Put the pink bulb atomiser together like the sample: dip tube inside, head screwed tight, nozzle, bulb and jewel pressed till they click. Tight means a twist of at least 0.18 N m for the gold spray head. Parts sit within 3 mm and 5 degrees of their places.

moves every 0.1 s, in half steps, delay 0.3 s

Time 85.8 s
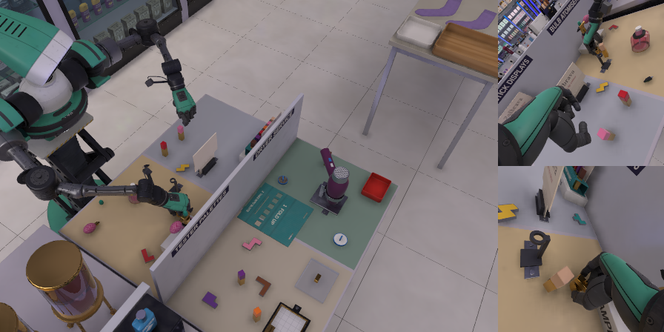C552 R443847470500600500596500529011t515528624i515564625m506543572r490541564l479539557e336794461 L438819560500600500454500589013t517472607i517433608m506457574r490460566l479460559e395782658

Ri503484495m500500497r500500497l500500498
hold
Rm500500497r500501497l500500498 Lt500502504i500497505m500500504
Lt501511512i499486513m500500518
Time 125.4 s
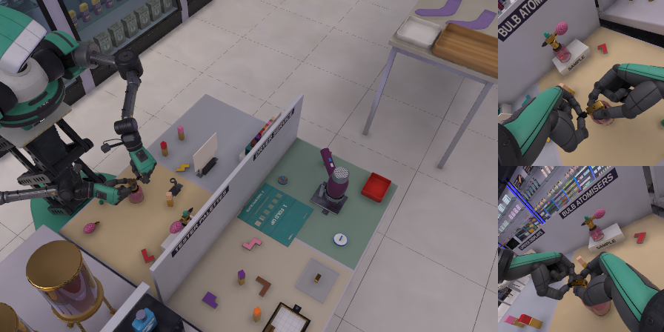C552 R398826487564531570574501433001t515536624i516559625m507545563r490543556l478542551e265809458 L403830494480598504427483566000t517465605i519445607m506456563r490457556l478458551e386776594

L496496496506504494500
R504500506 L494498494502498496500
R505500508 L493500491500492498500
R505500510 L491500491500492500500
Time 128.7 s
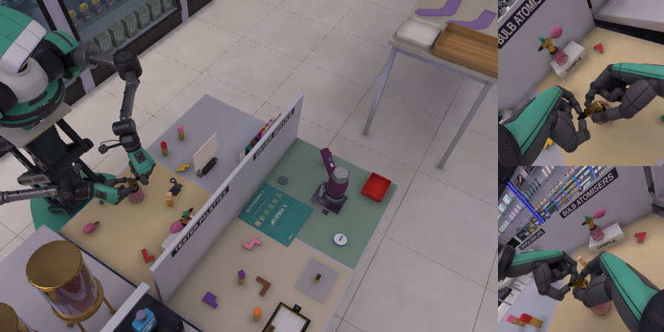C552 R398826488564531571574501433011t515529624i515565625m507545564r490542556l478541552e265809458 L403830493483598508430483570008t518470606i518439608m506456564r490458556l478458551e385775592

Rm500499505l501499504 Lr500502503l500500502
Rm500499504r500499503 Lm500499502r500501503l500500502
Rm500500502r500500502
Rm500500501r500500501l500500501 Lr500499503l501501502
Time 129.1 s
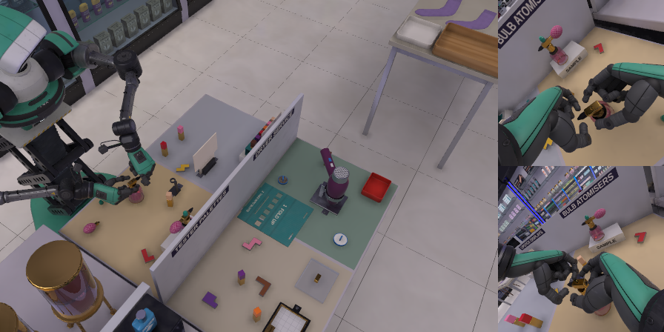C552 R398826488564531571574501433025t515520624i515574625m506544572r490541564l479539558e265809458 L403830493484598508430483570013t517473606i517434608m506457573r490461563l478460558e385775592

Lr500499501
L500496502r500499501
L504478504
R498498498 L506458506
R489494487 L504448506
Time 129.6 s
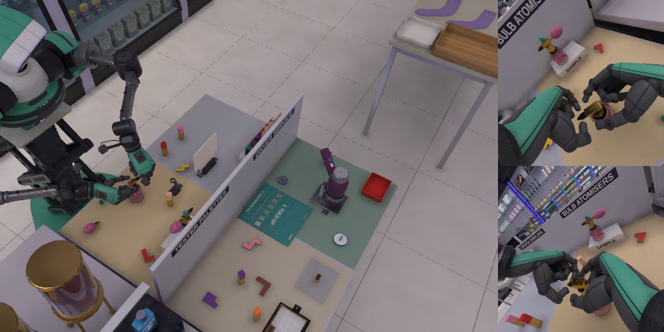C552 R398826488564531571574501433025t515519624i515574625m506543574r490540566l478539560e265809458 L403829494483598508430483570013t518473606i517433608m506456574r490460566l479461560e385775592

R479488479 L502452504
R475486476 L500470502
R477486476
R487492485
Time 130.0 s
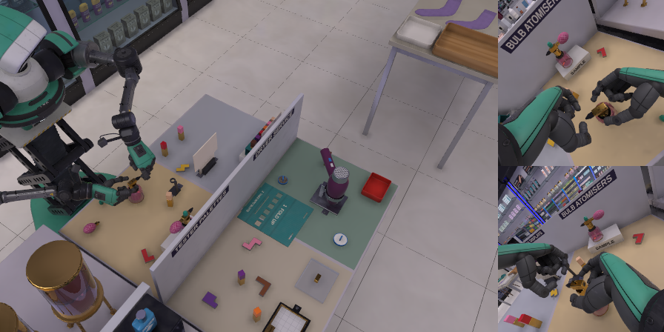C552 R395824484564531571574501433025t515519624i515574625m506543574r490540566l478539560e263806457 L404819495484598508430483570013t518473606i517433608m506456574r490460566l479461560e385772593

Re498482496
L500500500
hold
hold
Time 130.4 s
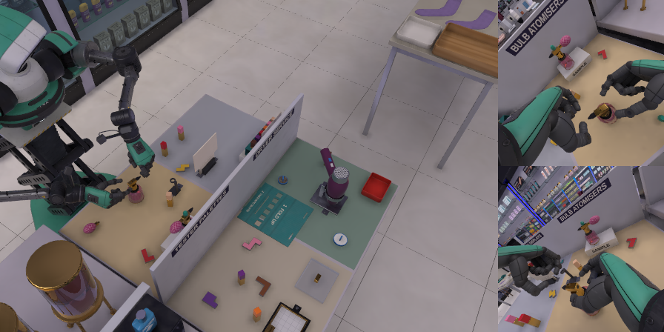C552 R393823482564531571574501433025t515519624i515574625m506543574r490540566l478539560e260801456 L404819495484598508430483570013t518473606i517433608m506456574r490460566l479461560e385771593

Rt500497501i501505501m500500504
Rt500487502i501515502m499503521
Rt500477501i505521501m498524542
Rt500474498i506525497m499555544
Rt500481497i507517497m501553528
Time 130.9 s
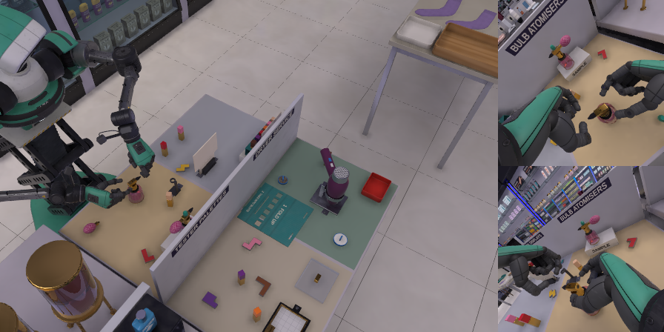C552 R393823482564531571574501433032t515515625i516581627m506543581r490540566l478539560e260801455 L404819495484598508430483570013t518473606i517433608m506456574r490460566l479461560e385771593

Rm502539508
Rm501517500
hold
R498500500498500500500t500502500i500494501m500497499
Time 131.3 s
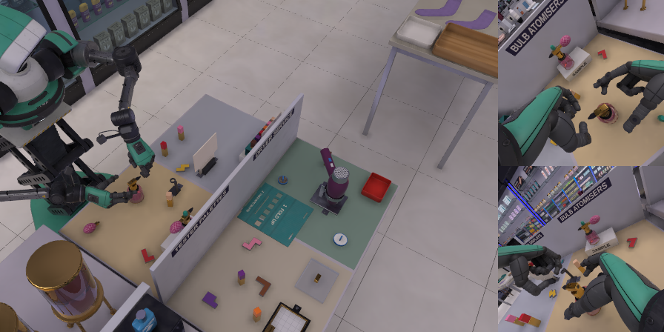C552 R393823482564531571574501433096t515489623i523606624m506599626r490540566l478539560e260801455 L404819495484598508430483570013t518473606i517433608m506456574r490460566l479461560e385771593

R492500493494498506500t500508501i500489501m500490499
R487502487489498511500t500513502i500486501m500488500
R477504476481498517500t500516501i500488500m500487500
R470508470477496521500t500513500i500488500m500487500
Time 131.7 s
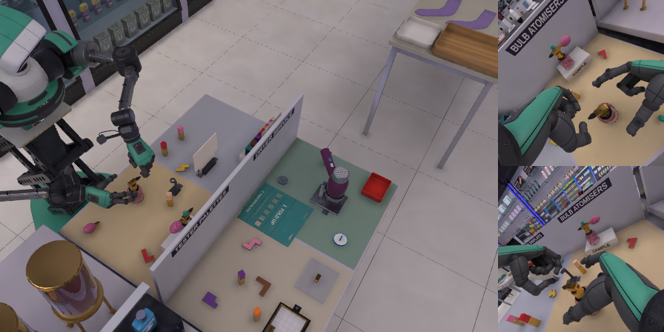C552 R392823481563533570574501433094t515491623i524599625m506601625r490540566l479539560e260799455 L404819495484598508430483570013t518473606i517433608m506456574r490460566l479461560e385771593

R466508466474494522500t500510500i500489500m500488500
R464510464472494524500i500495500m500494500
R462512461472496524500t500505500i500495500m500495500
R462510461473496522500m500496500
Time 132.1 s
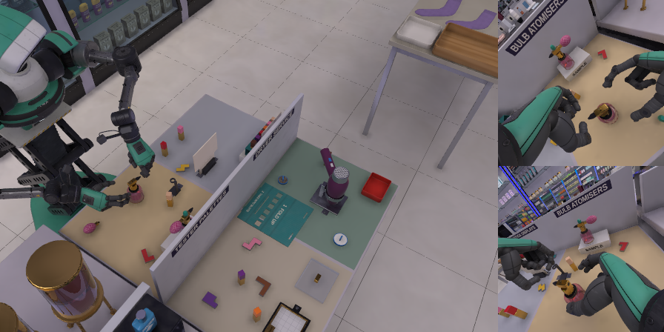C552 R386825475555553565576501435061t515508624i524583626m506585625r490540566l479539560e257792454 L404819495484598508430483570013t518473606i517433608m506456574r490460566l479461560e385771593

R460512461473494522500t500504500
R460512461473494522500i500498500
R462512461473496522500t501514499i500493499m500494499r500500498l500500498
R462512461473496522500t500501500i500499500m500499500r500499500l501500500
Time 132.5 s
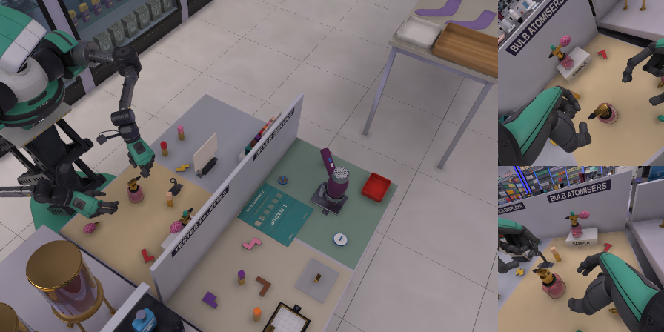C552 R377829466542574553578501437051t515513624i524579626m506579625r490540566l479539560e253789453 L404819495484598508430483570013t518473606i517433608m506456574r490460566l479461560e385771593

R464512464473496522500t500499500i500502500m500501500r500500501
R466512466473496520500r500500501l500500501
R470512470475496520500
R474510474475496518500t500499500
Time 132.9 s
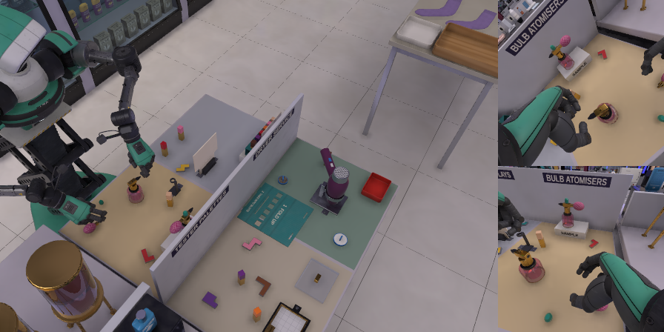C552 R369832458529587539579501439042t515519624i524575625m506576625r490540565l479539559e250786453 L404819495484598508430483570013t518473606i517433608m506456574r490460566l479461560e385771593

R483506483481498513500e502488498
R489504489489498509500
hold
R500498500498500500500
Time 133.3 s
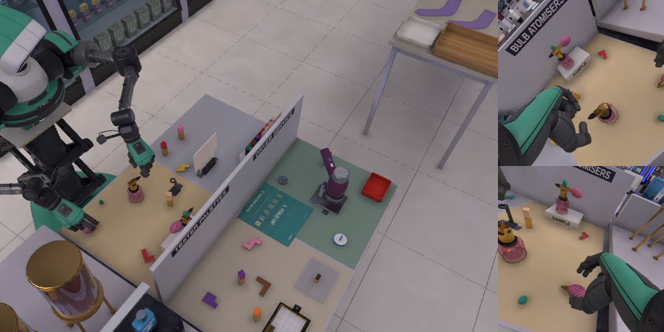C552 R363835450515597521581501441048t515516624i524578625m506578625r490540566l478539560e250785453 L404819495484598508430483570013t518473606i517433608m506456574r490460566l479461560e385771593

hold
R500500500500500500500
R500500500
R500502500
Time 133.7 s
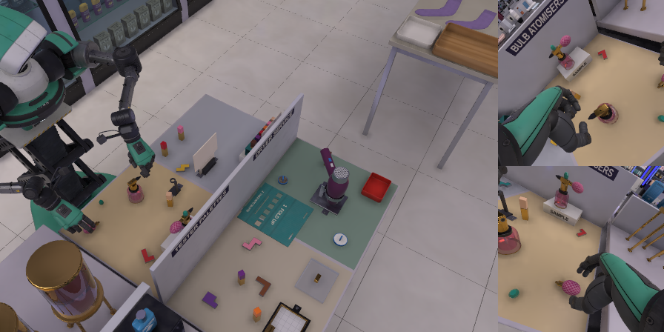C552 R362835450513597519581501442048t515515624i524578625m506578625r490540566l478539560e250784453 L404819495484598508430483570013t518473606i517433608m506456574r490460566l479461560e385771593

R498520500
R496540498500498500500
R496544498
R498534500
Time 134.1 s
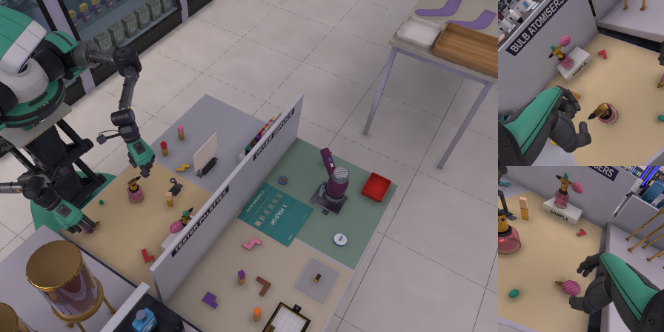C552 R362837450513597519581501442048t515515624i524578625m506578625r490540566l478539560e250785453 L404819495484598508430483570013t518473606i517433608m506456574r490460566l479461560e385771593

R500520500
hold
hold
hold
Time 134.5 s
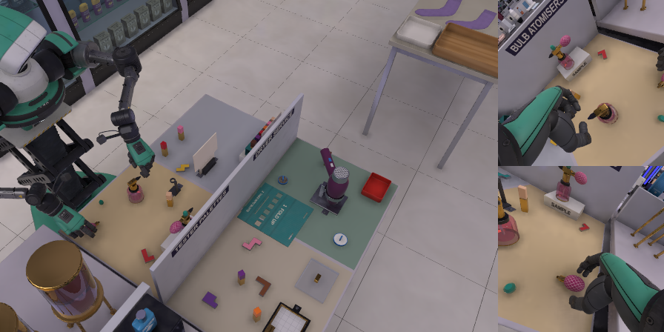C552 R361845449512597519582501442048t515515624i524578625m506578625r490540566l478539560e250787453 L404819494484598508430483570013t518473606i517433608m506456574r490460566l479461560e385771593

hold
R500498502t500503500i500497500m500498500
R502498502t500505500i500495500m500496500
R502498500t500505500i500495500
Rt500505500i500495500m500496501
Rt500504500i500495500m500496501
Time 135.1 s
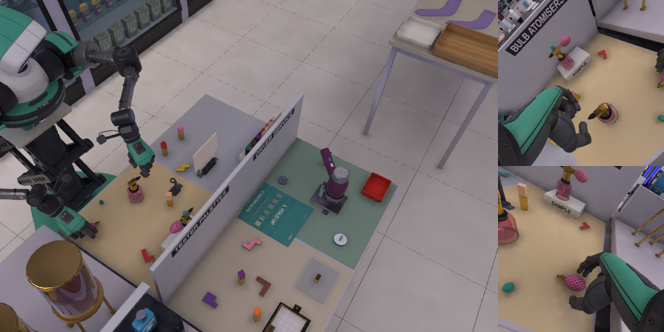C552 R362845449512597519582501442045t515517624i524577625m506577625r490540566l478539560e250787453 L404819495484598508430483570013t518473606i517433608m506456574r490460566l479461560e385771593

Rt500504500i500495500m500495500
Rt500504500i500495500m500494500
Rt500504500i500495500m500494500
Rt500499500i500500499m500495500
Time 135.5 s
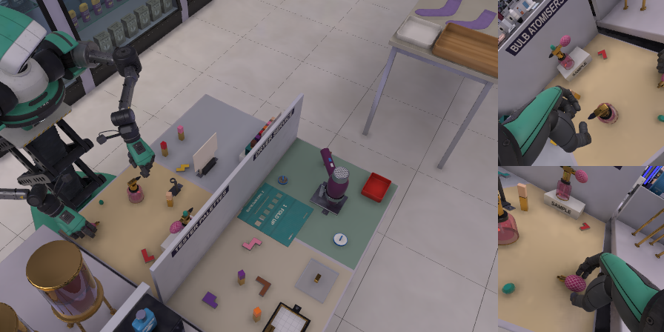C552 R362845449512597519582501442034t515522625i524570625m506572626r490540566l478539560e251787453 L404819495484598508430483570013t518473606i517433608m506456574r490460566l479461560e385771593

Rt500499500m500494500
Ri500501500m500494500
Ri500502501m500494500
Rt500506499i500500501m500499499
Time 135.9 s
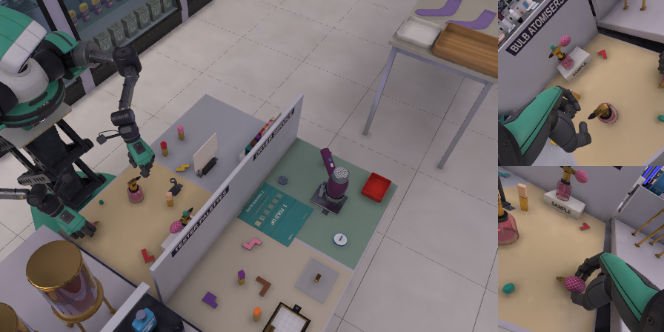C552 R362845449512597519582501442028t515523625i524568625m506564626r490540566l478539560e251787453 L404819495484598508430483570013t518473606i517433608m506456574r490460566l479461560e385771593

Rt500511498i499497499m500499498r500500497l501500498
R500496500t500510498
R502480502500500494500i500497499m500495498r500500497l501500497 L500502500496500500500
R505460508499502486500t500509498i500496499m500494498r500500497 L498504500492498499500
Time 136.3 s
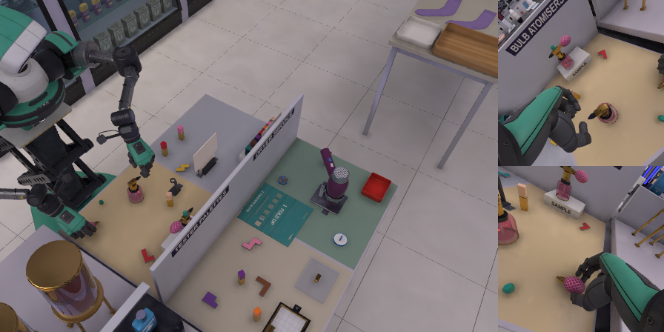C552 R362845449512597519582501442026t515525624i524569626m506563626r490540566l479539559e251787453 L404819495484598508430483570013t518473606i517433608m506456574r490460566l479461560e385771593

R519452523498502476500t500510498i500495499m500493498r500500497l501500497 L498506500488494499500
R533452540498502470500r500500497 L498508502486494499500e508504525
R547456555498502468500r500500497l500500498 L498512502484494499500e508504529
R556458564498502466500t500511498l500500498 L498514500482494499500e508506529
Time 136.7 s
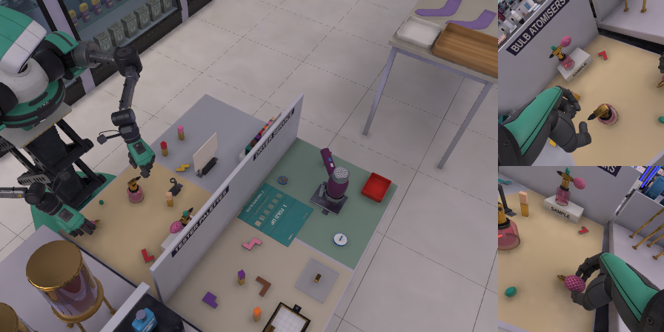C552 R363839450520596518581495442025t515526624i524568625m506563625r490540562l479539556e248786454 L404820494484599504429486569013t518473606i517433608m506456574r490460566l479461560e386772596

R560460566498504466500r500501497l500500498 L498512500484494499500
R554466564498504468500l500501498 L498512502486494499500
R541472547498502474500 L498506500490496499500
R524482528497502482500r499501499l500501499 L498504500492496499500
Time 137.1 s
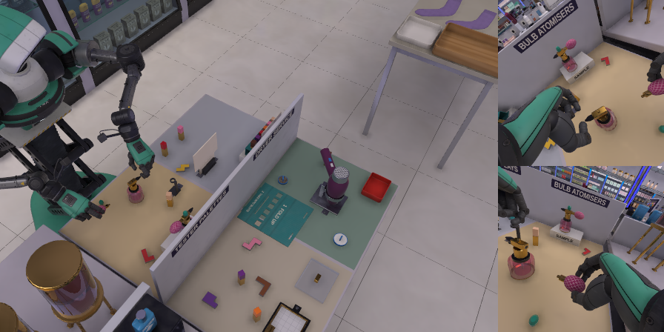C552 R375829463543589516576474441025t515526625i524568625m506562626r490540559l479539553e252788453 L403822494485598491426495567013t518473606i517433608m506456574r490460566l479461560e388774601

R511490513499500490500l500501499 L498500500496498500500
hold
R500498500500500498500r500502499l500501499
hold
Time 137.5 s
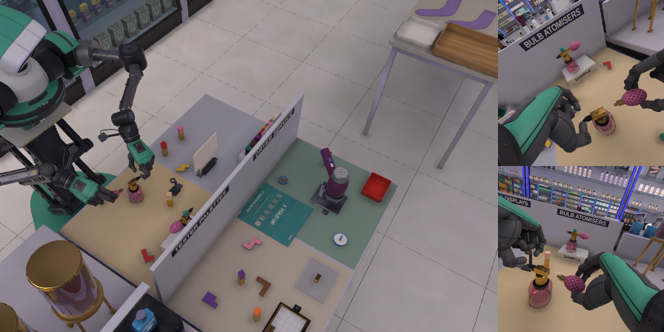C552 R383824472558580514570461440025t515526625i524568625m506562626r490541557l478541552e256791454 L403824494486598483424500565013t518473606i517433608m506456574r490460566l479461560e389775604

hold
R509502509498496502500t501513497i499495499m500493497 L496510500500502500500t500497500i500503500
R517506515496492504500t501519495i499492499m500490496 L494522498500504500500t500495500i501505500
R513504511498492502500t501520494i499492498 L494526496500504500500i501505500
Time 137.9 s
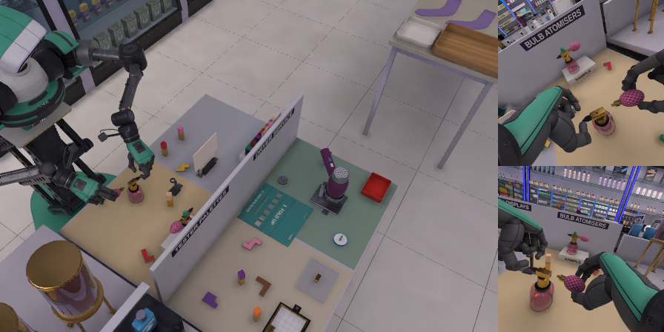C552 R383824472558580514569460440025t515526625i524568625m506562626r490543556l478542551e256792454 L403824493486598483424500565013t518473606i517433608m506456574r490460566l479461560e389775604

Rt501520494i499491498m499488495 L496522498t500497500i501505500
R498498500500500500500 L498514498i500505500
L498508498t500498500i500505500
Lt500498500i500503500
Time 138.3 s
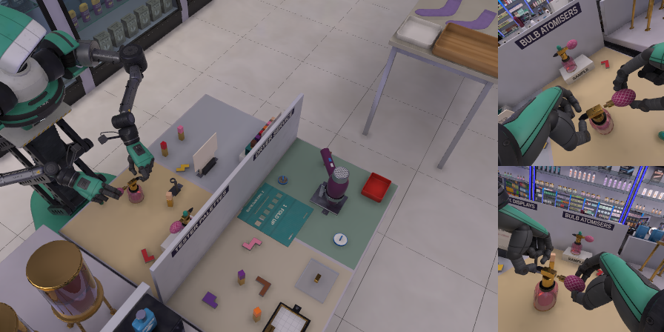C552 R386825474557581516573460444024t515526624i524567625m507562625r490543556l478542551e259792454 L402828493485598484425500567006t518469606i518438608m506456574r490460566l479461560e389777603

Lt500497500i500499500
Lt500499499i500503498
Lt501494496i502509495m500500497r500500498l500500498
R500500500 Lt502489493i503514492r500500497
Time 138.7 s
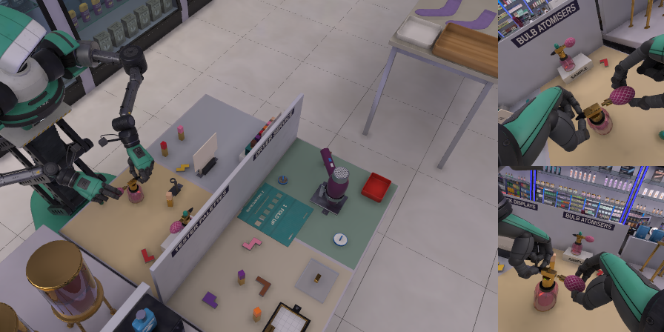C552 R385824474557581516573460444023t515527624i524567625m506562625r490543556l478542551e259792454 L402830493485598484426500567002t518466607i518442608m506456574r490460566l479461560e389778603

R504500500502494500500 Lt502487493m500500497l501500497
R506500502502490498500 Lt501486494i503513493m500500497r500500497
R506498504502492498500 L498500500500498500500m500500497r500500497l501499497
R506500506 L496500498500494500500t501487493m500500497
R507500509 L496500498500494500500i503514492m500500497r500500497l500500498
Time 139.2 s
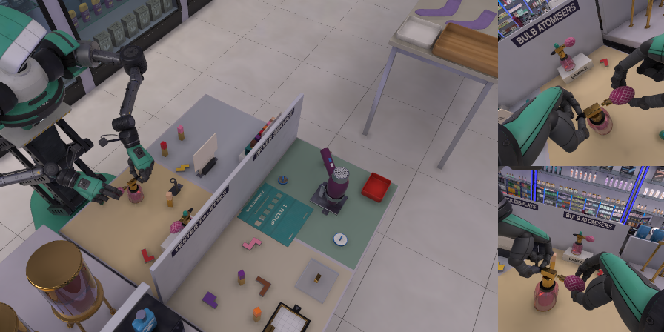C552 R386824474556581518574460446023t515527624i524567625m506562625r490543556l478542551e259792454 L402830493485598484425500567000t518465605i519444607m507456571r490460563l479461557e389778603

R505500508 L496500498500494500500m500500497l500500498
R504498504 Lm500500497r499499497l500500498
R502498504t502523493i499490497m500487495
Rt503525492i498489497m500486494 Lm500499498l500499498
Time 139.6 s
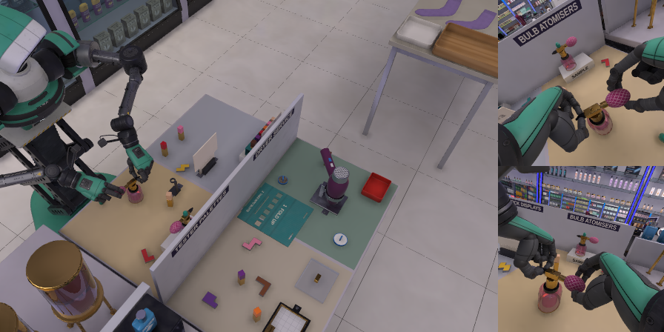C552 R387825475556580520575460447023t515526624i524567625m506562625r490543556l478542551e260792454 L402830492486597483423500564000t518465606i519444608m507456567r491460560l479460554e389778602

Rt503528490i498488496m500485493
Lm500499498r500499499l500499499
R502500506 L496500496500496500500
R503500508 L494500496500492500500
R505498508 L492500493500492500500r500499499
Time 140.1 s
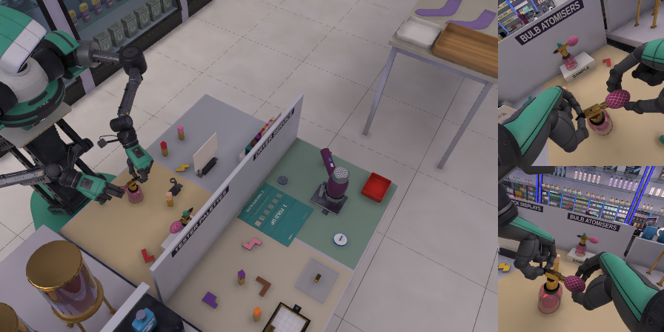C552 R388824475556580519575460447023t514526624i523567625m507562626r490543556l478542551e260792454 L401830492486598483422500563000t517465606i519444608m507455563r490459557l479459552e389778602

R507498510 L493500491500492500500
R507500512 L493500491500492500500
R507500514500498498500t505528490i499489497 L491500491500492500500
R507500514e510496501 L489500489500492500500
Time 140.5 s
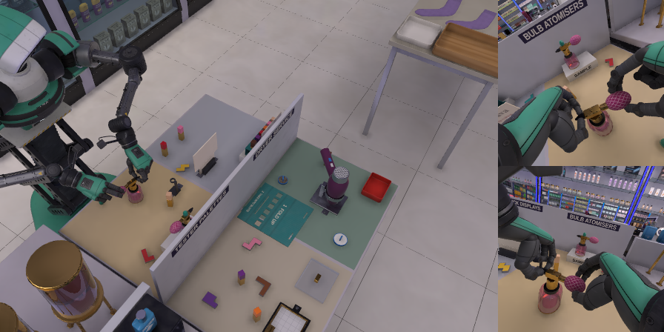C552 R388824475556581519575461447023t514526624i523566625m507562625r490543556l478542551e261792454 L401830492487598482418500558000t516465606i519444608m507455562r490458556l478459551e388777601

R509500517 L487500489500492500500
L489500489
hold
Rt507528490 Lt507487493r500499500
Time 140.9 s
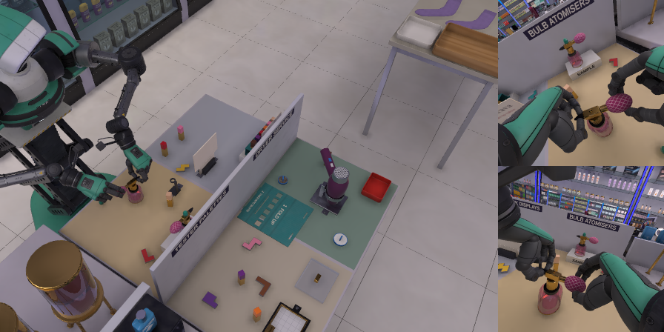C552 R388824475556581518574460447023t513526624i524566625m507562625r490543556l478542551e261791454 L401830492489598481415500552000t514465605i519444608m507455562r490458556l478459551e388777600

hold
hold
R507500518t508536485i498485495m498481490 L487500489500496500500t507483490i504517488
R509500521t509538484i498484495m498480490 L487500487500492500500t507482490i504518487
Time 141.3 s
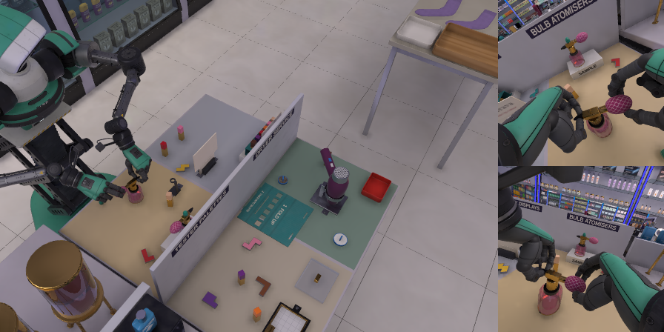C552 R388824475556581518574460446023t513526624i524566625m507562625r490543556l478542551e261791454 L401830492489598481414500551000t514465605i519444608m507455562r490457556l478459551e388777599

R511500521 L485500487500492500500t508481489
R511498519 L483500487500492500500t506482489
R509500519t509538484i497484495m505482492 L483500485500492500500
R511500521 L483500485498494500500e493492480
